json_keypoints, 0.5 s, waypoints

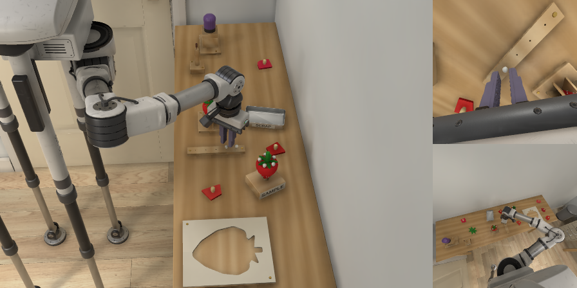R 612 -98 45, -1 1 -100, -84 54 1, 16. Base. Camera 603 -1155 1133, -2 69 -72, 100 2 -1
{"arm": {"points": [612.9, -98.6, 165.1, 626.9, -107.6, 45.0, 596.8, -88.3, 45.3]}, "base": [0.0, 0.0, 0.000]}

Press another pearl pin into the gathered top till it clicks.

{"arm": {"points": [611.5, -97.7, 159.4, 626.2, -106.5, 39.3, 596.1, -87.2, 39.5]}, "base": [-0.2, 0.5, 0.000]}
